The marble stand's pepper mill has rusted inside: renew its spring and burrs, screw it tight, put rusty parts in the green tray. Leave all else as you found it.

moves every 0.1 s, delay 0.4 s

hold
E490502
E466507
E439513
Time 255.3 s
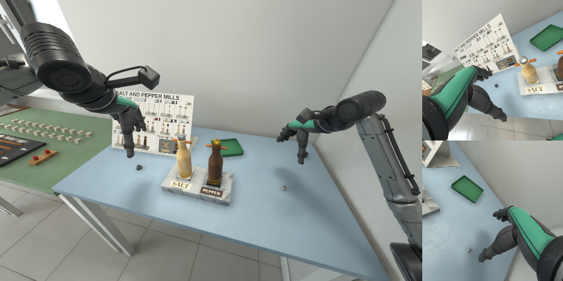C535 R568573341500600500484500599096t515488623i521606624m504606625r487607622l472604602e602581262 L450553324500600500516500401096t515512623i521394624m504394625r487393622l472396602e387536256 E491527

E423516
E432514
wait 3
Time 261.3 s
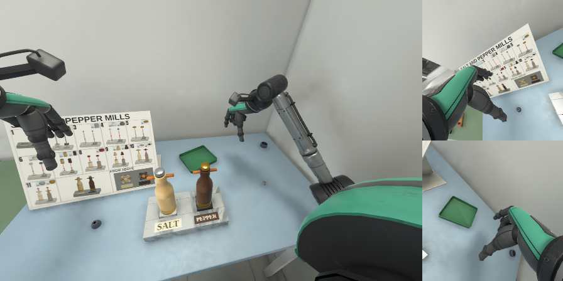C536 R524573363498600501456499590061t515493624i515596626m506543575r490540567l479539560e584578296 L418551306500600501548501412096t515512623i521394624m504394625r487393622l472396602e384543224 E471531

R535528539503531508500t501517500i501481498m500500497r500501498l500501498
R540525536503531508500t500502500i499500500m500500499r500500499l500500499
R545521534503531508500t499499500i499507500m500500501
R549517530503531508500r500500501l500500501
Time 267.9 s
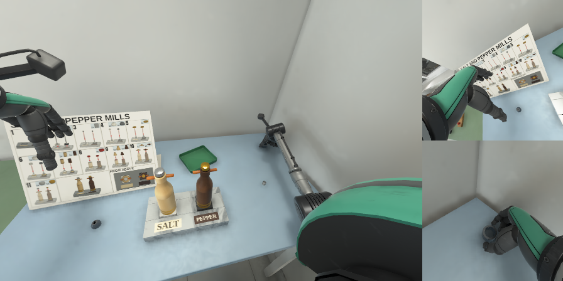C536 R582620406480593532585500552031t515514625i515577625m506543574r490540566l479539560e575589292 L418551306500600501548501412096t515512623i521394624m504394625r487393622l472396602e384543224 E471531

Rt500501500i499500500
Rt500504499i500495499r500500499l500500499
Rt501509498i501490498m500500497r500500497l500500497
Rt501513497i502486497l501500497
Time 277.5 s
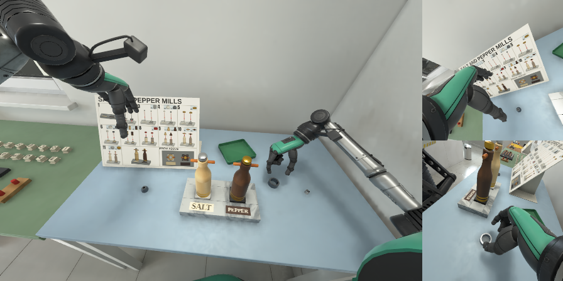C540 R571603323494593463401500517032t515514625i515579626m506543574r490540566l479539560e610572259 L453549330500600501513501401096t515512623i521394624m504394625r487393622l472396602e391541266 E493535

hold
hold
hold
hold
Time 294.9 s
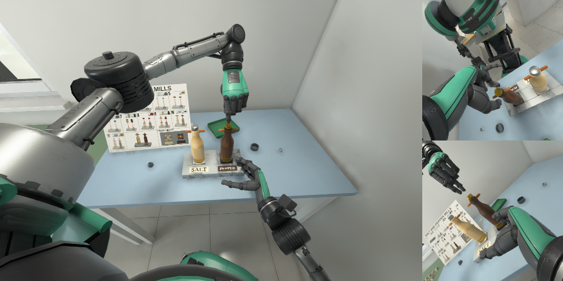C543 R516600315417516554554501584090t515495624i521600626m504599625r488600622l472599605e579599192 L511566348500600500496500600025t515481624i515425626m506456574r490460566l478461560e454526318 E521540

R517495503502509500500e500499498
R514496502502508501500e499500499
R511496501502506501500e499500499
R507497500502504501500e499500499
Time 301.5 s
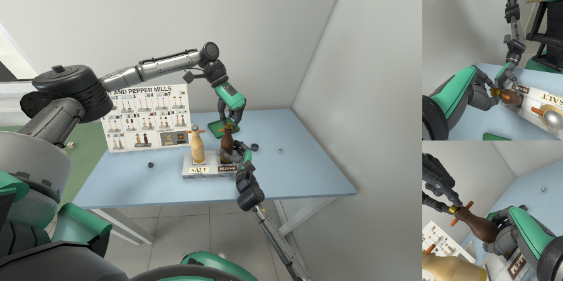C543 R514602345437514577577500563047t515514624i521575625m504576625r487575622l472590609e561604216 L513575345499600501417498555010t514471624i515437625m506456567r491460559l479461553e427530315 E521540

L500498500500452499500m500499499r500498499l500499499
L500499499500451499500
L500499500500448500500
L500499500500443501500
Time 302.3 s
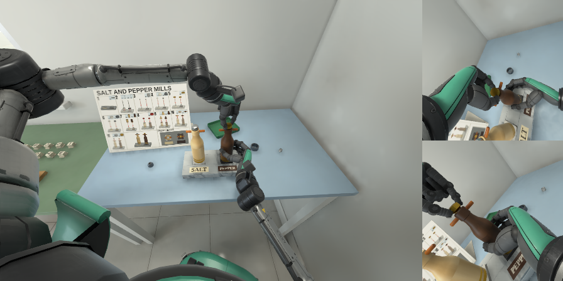C543 R514602345437514577577500563047t515514624i521575625m504576625r487575622l472590609e561604216 L513574346501600499436500423010t514471624i515437625m507455562r490457556l478459551e413521309 E521540

L499498500500450502500e547494507
L499499499500461502500e537491502
L499499499500478501500
hold
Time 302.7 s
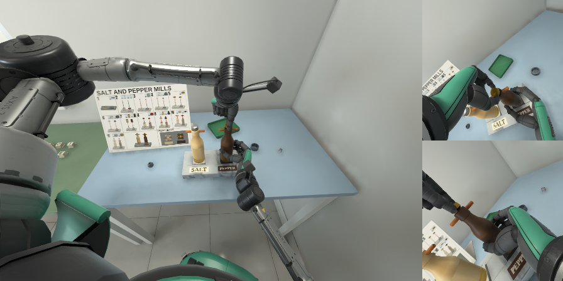C543 R514602345437514577577500563047t515513624i521575625m504576625r488575621l472590609e560604216 L513574346502600500513500401010t514471624i515437625m507455562r490457556l478459551e429518315 E521540

hold
hold
hold
Lt502489497i502511497
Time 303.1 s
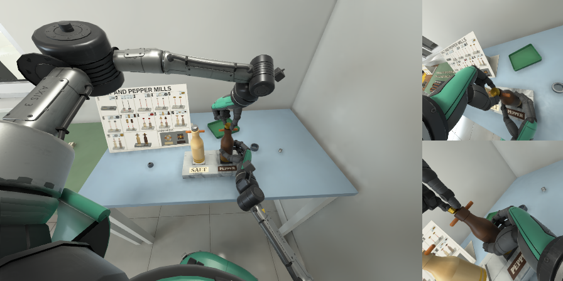C543 R514602345437514577577500563047t515513624i521575625m504576625r488575621l472590609e560604216 L512574346501600501563500422010t514471624i515437625m507455562r490457556l478459551e444515316 E521540

L500499500500503500500t501497499i501503499
L500500500500515500500t500501500i500499500
L500500500500528500500t500501500e477496497
L500500500500543500500t500501500i500498500
L500499499500553500500t500502500i500497500
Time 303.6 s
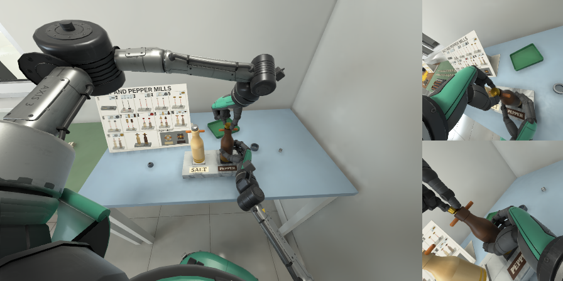C543 R514602345437514577577500563047t515513624i521575625m504576625r488575621l472590609e560604216 L512574346501600501563500422010t515471624i515437625m507455562r490457556l478459551e444515316 E521540

L499501499500558500500t500504500i500495500m500501502r500501502l500501501e449508488
L500500499500559499500t500503500m500501507r500502504l501502505
L500500499500558499500t500501500m500502507r500503505l500501504e455511484
R500499500 L501498500500557499500m500501507r500501506l500501503
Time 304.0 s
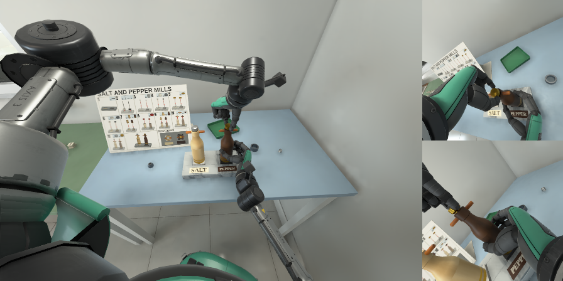C543 R514603345437514577577500563047t515513624i521575625m504576625r488575621l472590609e560605216 L513575346501600500533500405014t515474625i515435625m507455562r490457556l478459551e436515315 E521540

L500499500501554499500m500500505l500500504
L500499500500550498500r500499503
L500499500500548498500r500500502l501500503
Ri499490498r500498500 L501499500500547499500m500500501r500500502
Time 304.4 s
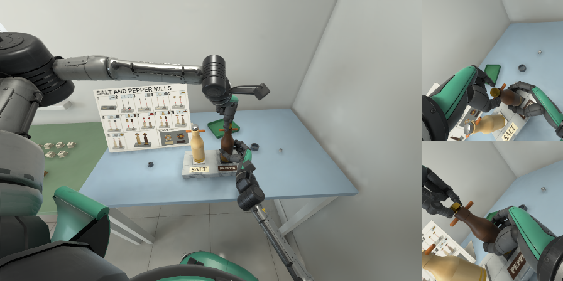C543 R514602345437514577577500563047t515513624i521575625m504576625r488575621l472590609e561604216 L513574346499600500455500411018t515477625i515430625m507457568r490459560l478460554e417517310 E521540

L501500500500548499500
L501500500499551500500r500501501l500500501
L500500500499556500500
L500500499500559500500e545508518
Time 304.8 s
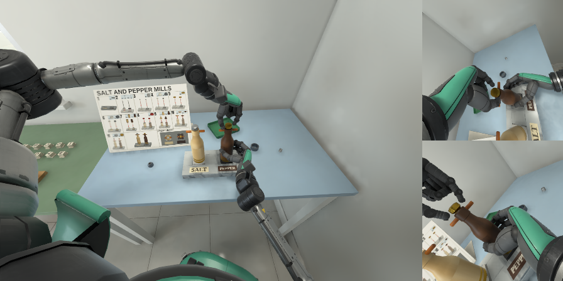C543 R514602345437514577577500563047t515513624i521575625m504576625r488575621l472590609e561604216 L513574346499600501407500462018t515476625i515430626m507457573r490459564l478461558e411522308 E521540

L501500499500559500500
L501499499500559500500
L500500498499558501500e559500509
L500500499500551501500
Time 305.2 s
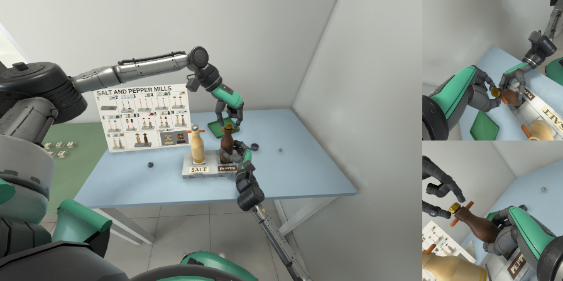C543 R514602345437514577578500563047t515513624i520575625m504576625r488575621l472590609e561604216 L513574346500600501405499532018t515476625i515430626m507457574r490460566l479461560e420528313 E521540

L500499499500541502500
L499499499500525502500
hold
hold
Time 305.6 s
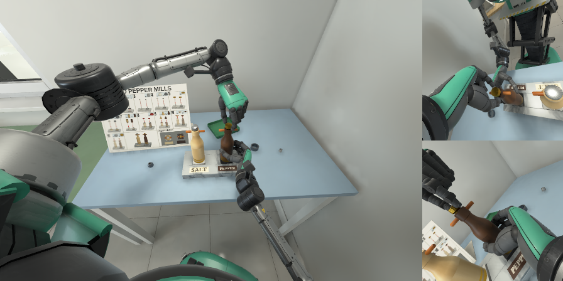C543 R514602345437514577578500563047t515513624i520575625m504576625r488575621l472590609e560604216 L513574345502600501458500591018t515476625i515430626m507457574r490460566l479461560e441530318 E521540

hold
hold
L501500500500500500500
Lt500494500i499505500
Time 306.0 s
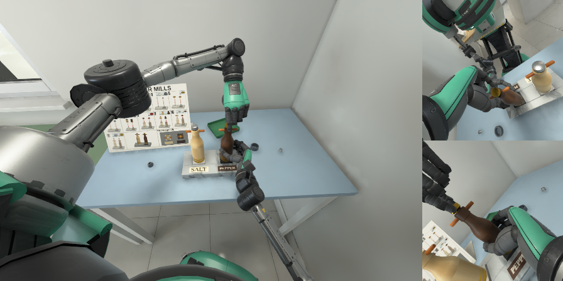C543 R514602345437514577577500563047t515513624i520575625m504576625r488575621l472590609e560604216 L512574345501600500496500600018t515476625i515430626m507457574r490460566l479461560e451529318 E521540

hold
Lt500495500i500506500
Lt500500499i501506500
Li500504500
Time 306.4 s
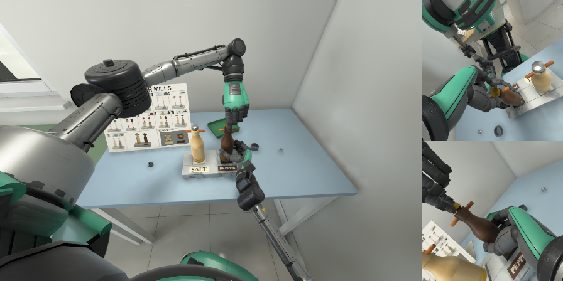C543 R514602345437514577577500563047t515513624i520575625m504576625r488575621l472590609e561604216 L512574345500600500496500600018t515476625i515430626m507457574r490460566l479461560e452529318 E521540

Lt501493498i501506498l500500499
Lt502486497i502511496m500500497r500500497l500500497
Lt502482496i503515495l501500497
L499499500500494500500m500500497r500500497
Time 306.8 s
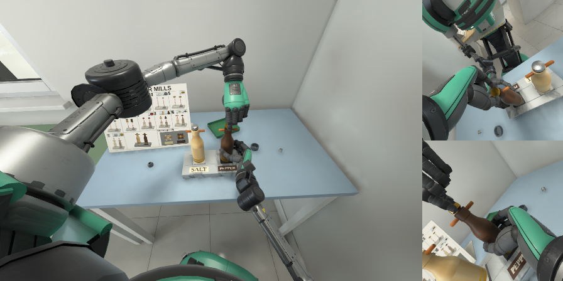C543 R514602345437514577577500563047t515513624i520575625m504576625r488575621l472590609e561604216 L513574345501600500496500600012t515473624i515436626m507457574r490460566l479461560e452529318 E521540

L500499499500481500500i502515495m500500497r500500497l501499498e482498500
L500499499500466500500m500500497l501499498
L500498500500453500500m500500497r500500497l500500498
L500498500500444499500m500500497r500500497l500500498e443501493
L500498500500441499500
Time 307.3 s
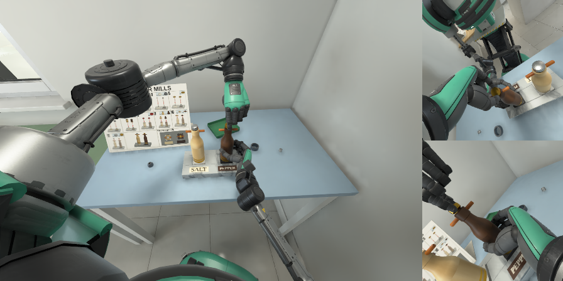C543 R514602345437514577577500563047t515513624i520575625m504576625r488575621l472590609e560604216 L513574345500600500493500600009t515471624i516436625m507457571r490460563l479461557e451529318 E521540

L500498500500440499500m500500497r500499498l500499498e445494485
L500498500500441499500
L500498500500443498500
L500498500500447498500t503484495m500499499r499499499l500499499e470486484
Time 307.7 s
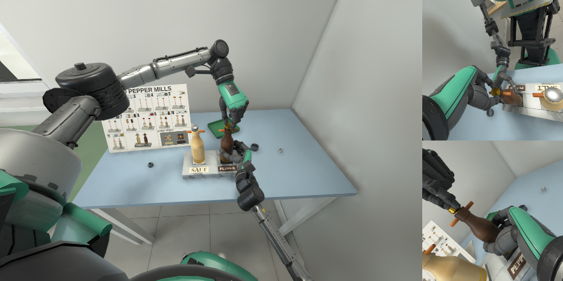C543 R514602345437514577577500563047t515513624i520575625m504576625r488575621l472590609e561604216 L513574345499600501439499579009t514471624i516437625m507457567r490460560l479460554e435530317 E521540

L501498499500451499500
L501498499501453499500
L501499499501453499500t504484495m500499499r500499499
L501499499501450500500e506493503
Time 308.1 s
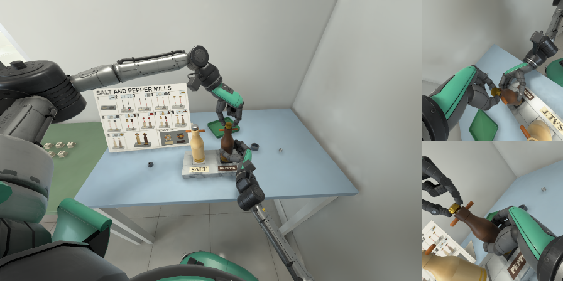C543 R514601345437514577577500563047t515513624i520575625m504576625r488575621l472590609e561604216 L513574346499600500400499510009t514471624i516437625m507457564r490459558l479459552e416527311 E521540

L501499500500446501500
L501499500500442501500
L501498501501441501500
L500499501501440501500e551489516
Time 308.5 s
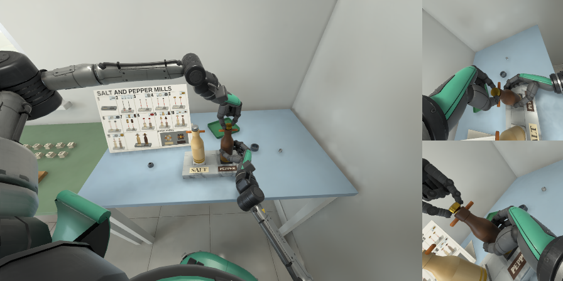C543 R514602345437514577577500563047t515513624i520575625m504576625r488575621l472590609e561604216 L513574346500600500416500446010t514470624i515437625m507455563r490458557l478458551e411522308 E521540

L500499501501440501500e555484512
L500498501501444502500
L500499500501453502500
L500498500500467501500e531495502
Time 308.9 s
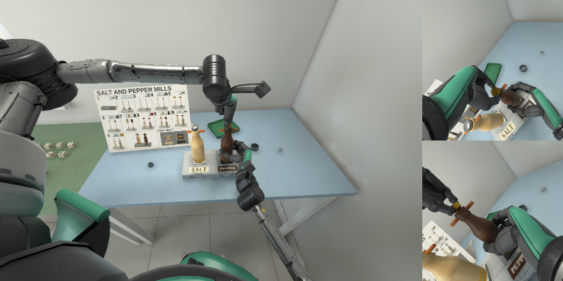C543 R514602345437514577577500563047t515513624i520575625m504576625r488575621l472590609e561604216 L512574346501600499478499402010t515470624i515436625m507455563r490458556l478458551e421519312 E521540

L499499500500483501500
hold
L499499500500499501500
hold
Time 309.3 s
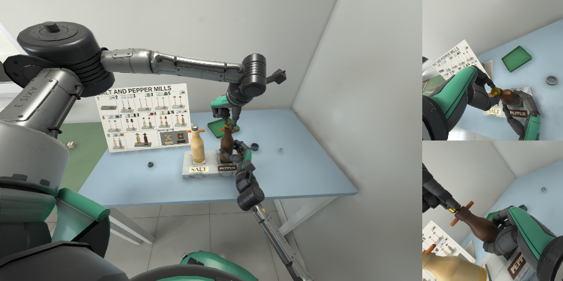C543 R514602345437514577577500563047t515514624i520575625m504576625r488575621l472590609e560604216 L512574346501600500551500414010t515471624i515436625m507455563r490458556l478458551e440515316 E521540

Lt502488497i502512497r500499499
L501499500500501500500t501495499i501505499
L500500500500503500500t500501500i500499500r500501500
L500500500500513500500t500501500r500501500
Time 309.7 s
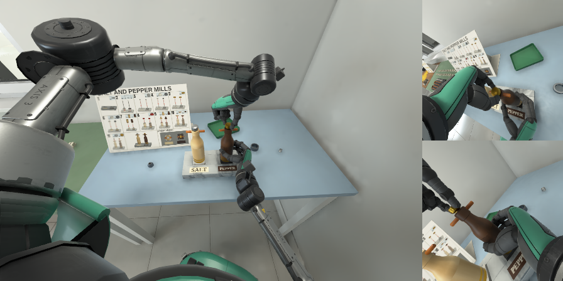C543 R514602345437514577577500563047t515514624i520575625m504576625r488575621l472590609e561604216 L512574346501600500563500423010t515471624i515436625m507455563r490458556l478458551e444514316 E521540

L500500500500526500500t500502500i500498500
L500500500500542500500t500502500i500498500e463500495
L500500500500552500500t500503500i500496500
L500500500500558499500e449506488
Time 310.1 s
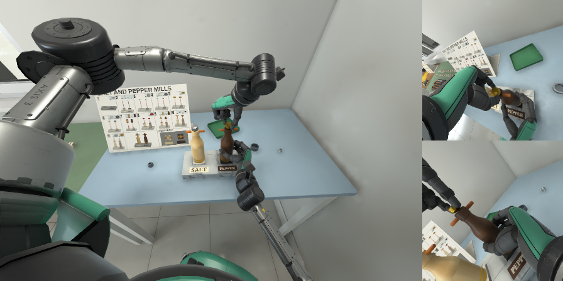C543 R514602345437514577577500563047t515514624i520575625m504576625r488575621l472590609e560604216 L512574346501600500562500422012t515472624i516435626m507455563r490458556l478458551e444514316 E521540

L500500499500559499500m500501503r500501502l500501501
L500500499500559499500m500501506r500501504l500500503
L501499499501557499500r500501507l500501503e465512486
L500499500501553499500m499500506l501503504
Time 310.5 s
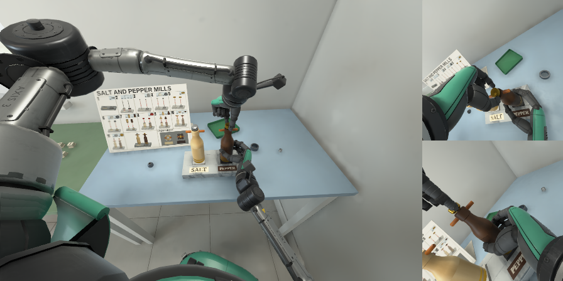C543 R514602345437514577577500563047t515513624i520575625m504576625r488575621l472590609e560604216 L512574346500600500516500401016t515475624i516433626m507455563r490458556l478458551e431514314 E521540

L500499500500550498500m499500506r500500504l501502504
L500500500499548499500m500501504r500500502l501501503
Rt502518498i500490498r499498500 L501499501500547499500m500500502r500500502
L501499500500547499500m500500501r500500502l500500502
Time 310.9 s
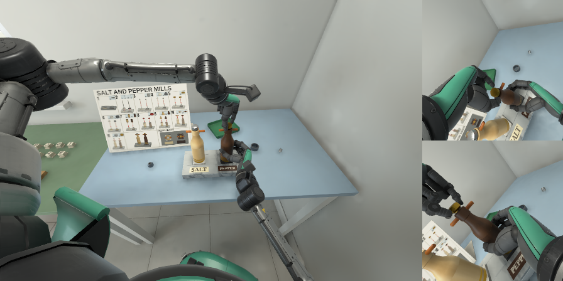C543 R514602345437514577577500563047t515513624i520575625m504576625r488575621l472590609e561604216 L513574346499600500439499421018t515476624i516431626m507456568r490460560l478459554e414519309 E521540

L501500499499551499500m500500501
L500500499499556500500
L500500500500559500500e543509517
L501500499500559500500
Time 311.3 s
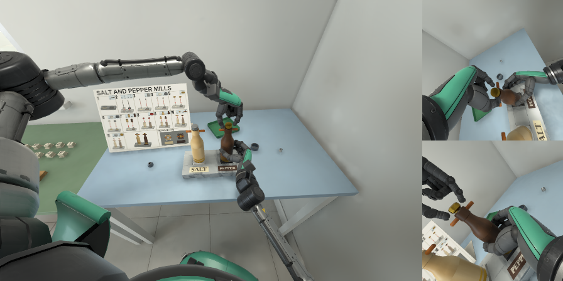C543 R514602345437514577577500563047t515513624i520575625m504576625r487575621l472590609e561604216 L513574346499600501403499476018t515476624i516430626m506457573r490460565l479461558e412523309 E521540

L501499499500559500500
L500500498500559501500e560500510
L500499499500552501500
L500499500500542502500
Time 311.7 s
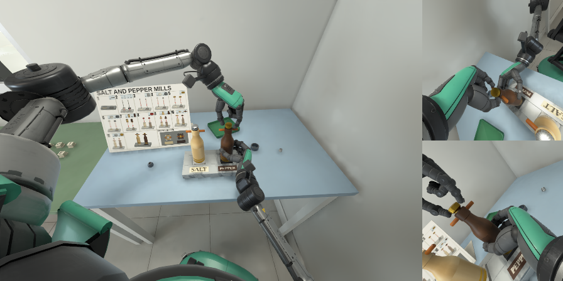C543 R514602345437514577577500563047t515513624i520575625m504575625r487575622l472590609e561604216 L513574345500600501413500549018t515476624i516430626m506457574r490460566l479461559e424529314 E521540

Rt500518497 L499499500500526502500
L499499500500512501500
L499500500501503501500
hold
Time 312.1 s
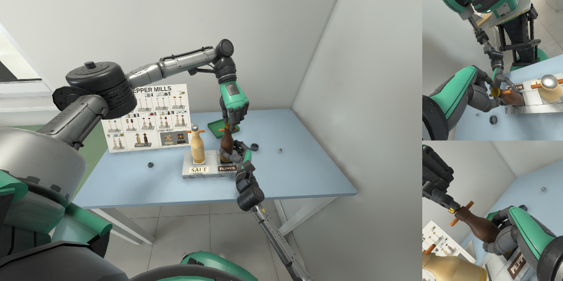C543 R514602345437514577577500563047t515513624i521575625m504575625r487575622l472590609e560604216 L513574345502600500473500596018t515476624i516430626m506457574r490460566l479461559e445530318 E521540

hold
hold
Lt500495500i500505500
hold
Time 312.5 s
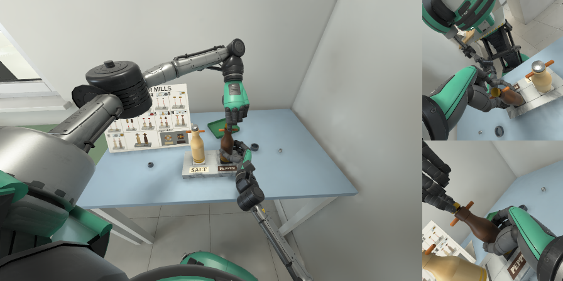C543 R514602345437514577577500563047t515513624i521575625m504575625r487575622l472590609e560604216 L513574345501600500496500600018t515476624i516430626m506457574r490460566l479461559e452530318 E521540

Lt500495500i500506500
Lt500501500i500506500
Lt500498499i500503499
Lt501491498i501508497m500500499r500500498l500500499
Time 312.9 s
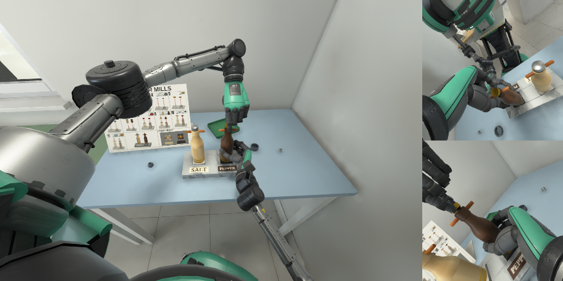C543 R514602345437514577577500563047t515513624i520575625m504575625r487575622l472590609e560604216 L513574345501600501496499600016t515475624i516431626m506457574r490460566l479461559e452529318 E521540

Lt501485496i502513495m500500497r500500497l501500497
Lt501483495i502515495r500500497
L500499500500495500500m500500497r500500497l501499497
L500499500500482500500m500500497r500500497e483498500
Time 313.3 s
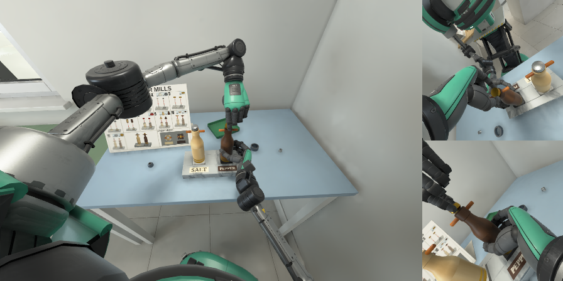C543 R514602345437514577577500563047t515513624i521575625m504575625r487575622l472590609e560604216 L513574345500600501496499600012t515473624i515436626m506457574r490460566l479461559e452529318 E521540

L500498500500467500500t502487496i502513496m500500497r500500497l500500498
L500498500500453499500t501491498i501508498m500500497r500500497l500500498
L500498500500445499500i501509498m500500497l500500498e445501494
L500498500499441499500t502488497i501511497m500500497r500499497l500499498
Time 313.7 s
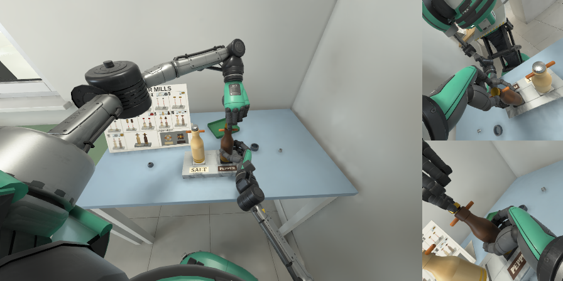C543 R514602345437514577577500563047t515513624i521575625m504575625r487575622l472590609e560604216 L513574345500600501492499600010t514471624i515437625m507457570r490460562l479461556e452530318 E521540

L500498500499440499500t502487497i502513496m500500497l500499498e445494485
L500498500500440499500t502485496i502514495
L500498500500442499500i502515495m500499498r499499499l500499499
L501498500500446498500e469486484
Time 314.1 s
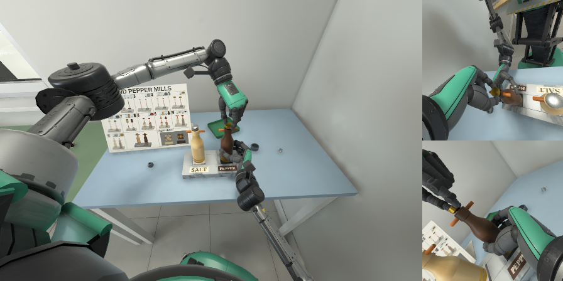C543 R514602345437514577577500563047t515513624i520575625m504575625r487575622l472590609e561604216 L513574345499600501433499574010t514471624i515436625m507456566r490460559l479460553e436530317 E521540

L501498500501449498500t503485496m500499499r500499499
L501498499501451499500
L501499499500452500500
L500499500500451500500e507495504
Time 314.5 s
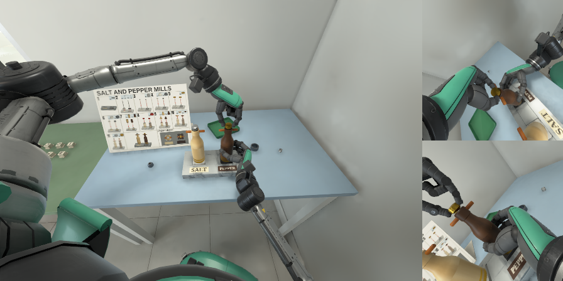C543 R514602345437514577577500563047t515513624i521575625m504575625r487575622l472590609e561604216 L513574346499600500400499502010t514471624i515437625m507456563r490459557l478459551e416527311 E521540

L500499500500446500500
L500499500500442500500
L500499500500440501500
L500499500501440502500e550488516
